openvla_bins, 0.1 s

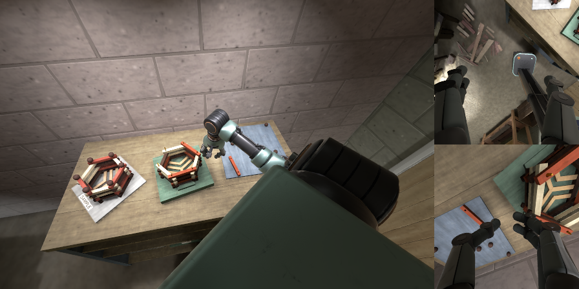R -23 50 790, -9 56 83, -97 -22 4, 21, tips 0 -19 145, 12 19 147, -12 18 146. L -481 227 125, 0 64 77, 71 -54 45, 126, tips 0 75 145, 12 -74 147, -12 -74 147. Base. Head -45 50. Camera 1683, 0 -64 -77

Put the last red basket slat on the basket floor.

145 131 141 128 117 108 41 128 128 128 128 128 128 128 128 128 128 128 128 128 128 128 255 128 128 128 128 128 128 128 128 128 128 128 128 128 128
